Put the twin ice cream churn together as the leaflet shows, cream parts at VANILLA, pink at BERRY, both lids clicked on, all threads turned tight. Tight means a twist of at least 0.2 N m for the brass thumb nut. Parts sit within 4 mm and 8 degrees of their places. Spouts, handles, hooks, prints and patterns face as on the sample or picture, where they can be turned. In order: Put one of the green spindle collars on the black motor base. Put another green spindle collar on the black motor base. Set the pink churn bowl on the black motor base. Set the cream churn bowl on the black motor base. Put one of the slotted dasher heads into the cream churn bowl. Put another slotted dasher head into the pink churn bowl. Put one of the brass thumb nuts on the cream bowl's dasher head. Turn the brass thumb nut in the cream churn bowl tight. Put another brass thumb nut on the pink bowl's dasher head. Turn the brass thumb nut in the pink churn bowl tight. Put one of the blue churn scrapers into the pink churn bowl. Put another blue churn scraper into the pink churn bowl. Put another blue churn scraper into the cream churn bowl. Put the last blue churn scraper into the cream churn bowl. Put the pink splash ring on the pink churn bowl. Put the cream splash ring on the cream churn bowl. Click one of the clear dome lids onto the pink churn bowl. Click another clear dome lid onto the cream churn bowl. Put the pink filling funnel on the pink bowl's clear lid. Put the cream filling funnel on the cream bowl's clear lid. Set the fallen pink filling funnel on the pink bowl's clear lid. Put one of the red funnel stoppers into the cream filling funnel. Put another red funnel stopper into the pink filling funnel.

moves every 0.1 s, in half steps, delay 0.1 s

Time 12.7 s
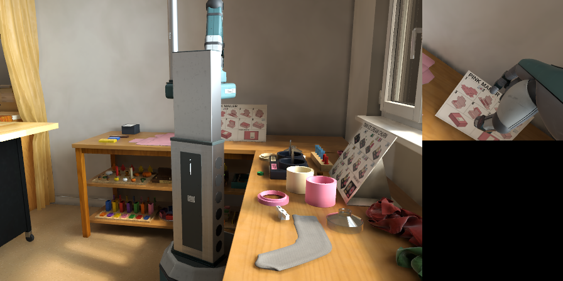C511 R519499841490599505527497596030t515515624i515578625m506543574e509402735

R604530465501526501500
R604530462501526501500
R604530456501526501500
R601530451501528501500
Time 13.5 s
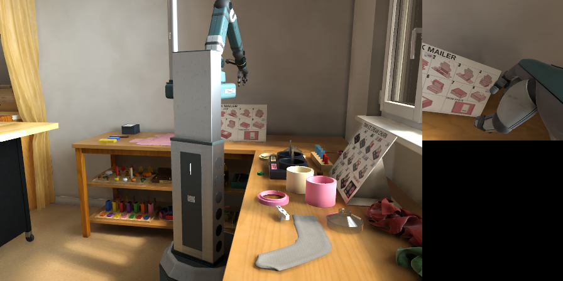C511 R560513823490599513562497578030t515515624i515578625m506543574e521402733

R587532430501528501500
R586532429501528501500
R581532425501528501500
R578532420501528501500
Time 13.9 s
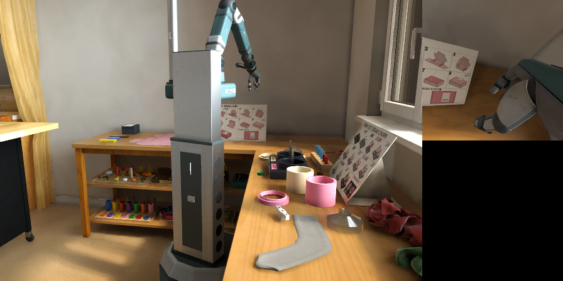C511 R577519808490598516577497564030t515515624i515578625m506543574e527403732

R575532417503528500500
R571534413503528500500
R566534412503528500500
R562534408503530503500
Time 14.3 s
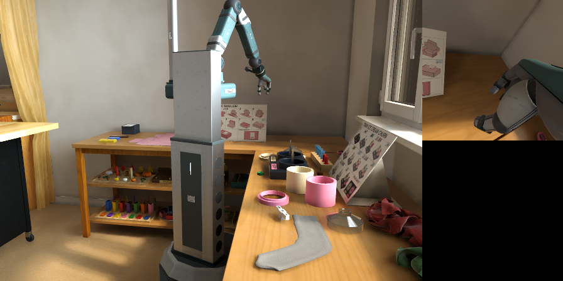C511 R592527791493598521589496546030t515515624i515578625m506543574e534405729

R557534404503530503500
R553534402503530500500
R549534401503528500500
R543534399503530500500
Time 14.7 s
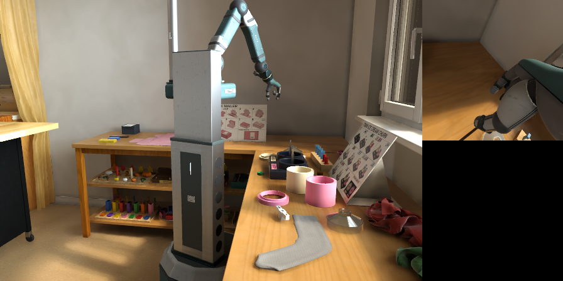C511 R603534772497597525597497525030t515515624i515578625m506543574e542407726

R537536396503530500500
R533536395503530500500
R529538394503530500500
R524538393503530500500
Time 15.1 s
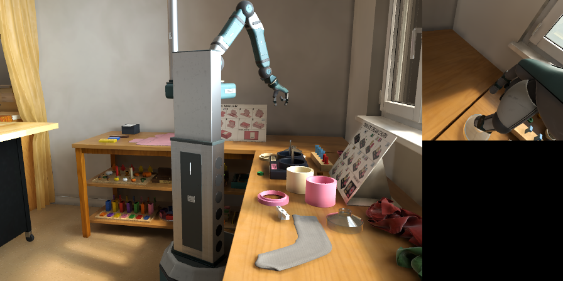C511 R610541751502596528600497503030t515515624i515578625m506543574e551411720

R519538393503530500500
R514538392503532500500
R507538391503532500500
R501540391503532500500
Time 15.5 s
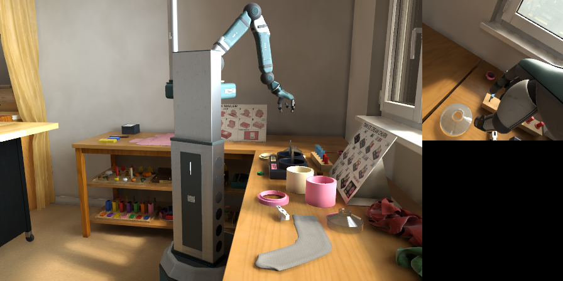C511 R613550729509595529598497480030t515515624i515578625m506543574e559416712

R494542393504532498500
R489542393504532498500
R483542393503532500500
R479544395501532499500
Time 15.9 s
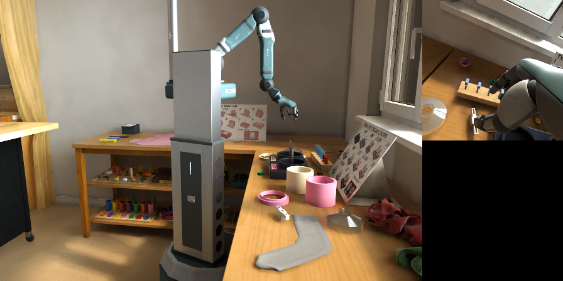C511 R612558707516594529590498457030t515515624i515578625m506543574e568423701

R475544397503532497500
R468546398503532497500
R462546401503532497500
R460548404504534498500
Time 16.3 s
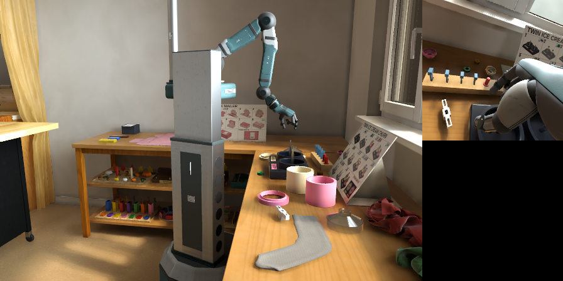C511 R606568686525593527578498437030t515515624i515578625m506543574e574433686

R454550407504534498500
R449550411503532497500
R443552414503532497500
R440554417503534497500
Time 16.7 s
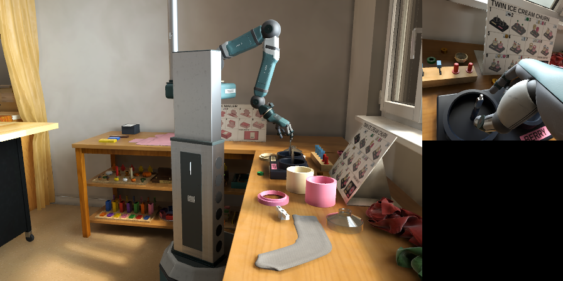C511 R596579668532592523560499420030t515515624i515578625m506543574e575446669

R438556422503534497500
R435558428503532497500
R431560433501532496500
R429564439501532496500
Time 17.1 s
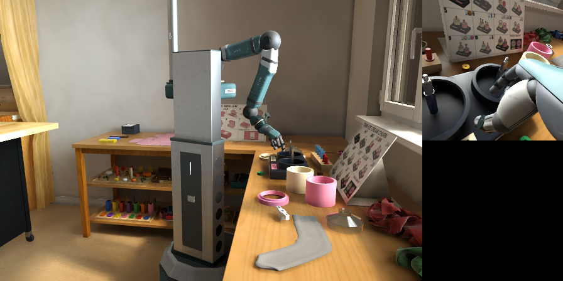C511 R583591652540590516538499408030t515515624i515578625m506543574e571462652

R429566444501530499500
R434566451501530499500
R444556463500524497500
R458542475500518497500
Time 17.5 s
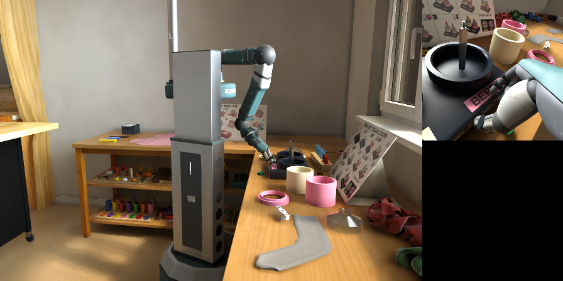C511 R571603642546589507519498402028t515515624i518574625m506543574e562477639

R473536489i498505501
Ri495508502
Ri496505501
R500500500503500503500i499500500
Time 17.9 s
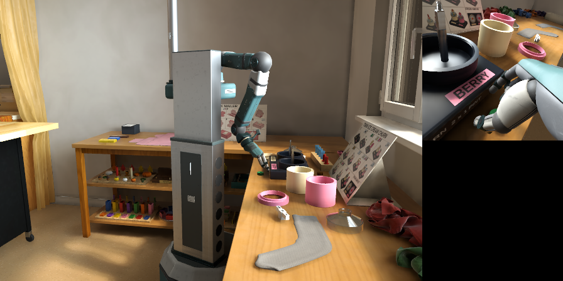C511 R568608640545589506515499401031t515515624i515579626m506543574e559483637

hold
hold
hold
R501498501
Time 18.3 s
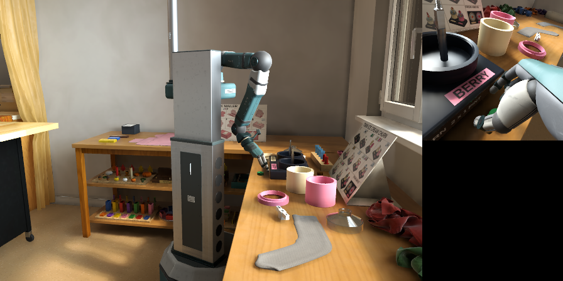C511 R567608640545589507514500401031t515515624i515578625m506543574e559482637

hold
R501498501
hold
hold
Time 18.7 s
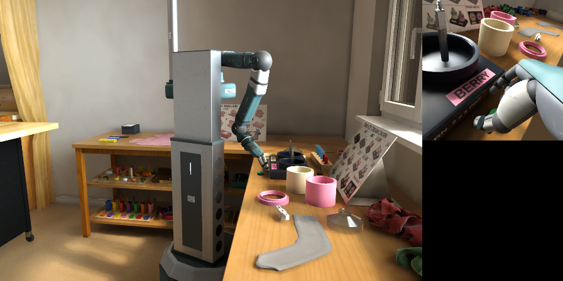C511 R567608640545589507515500401031t515515624i515578625m506543574e559481637

hold
R497486500
R493474499500502500500
R486476498500504500500
R480486498500506500500
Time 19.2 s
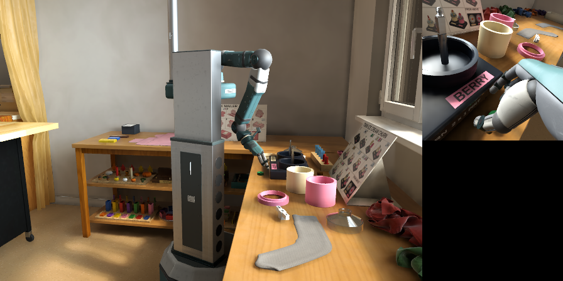C511 R566604640545589506514500401031t515515624i515578625m506543574e558478636

R477494498500506500500
R477500498500506500500
R484502499500504500500
hold
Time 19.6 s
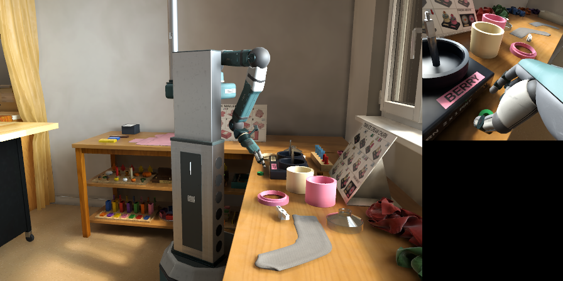C511 R562603640545589504509500400031t515515624i515578625m506543574e555479634

hold
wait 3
R499502499
hold
hold
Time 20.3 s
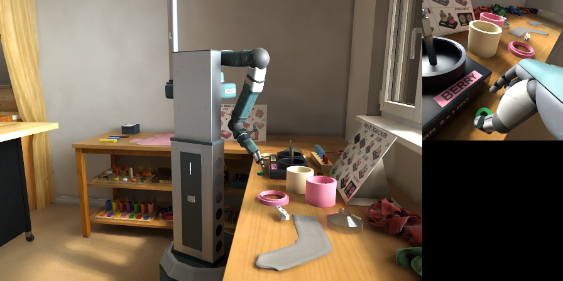C511 R561604640545589504509500400031t515515624i515578625m506543574e555479634

hold
R500514500
R500528500
R499534501
